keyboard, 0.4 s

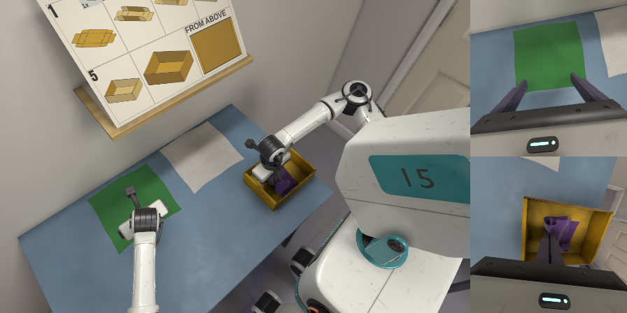R 156 912 490, 15 98 13, 74 -20 65, 3. L -282 892 334, -31 88 36, 76 0 65, 115. Base. Camera 969, 2 84 54, 100 -2 0

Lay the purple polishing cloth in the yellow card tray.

R> a4 f7 s4 i1 l1 x3
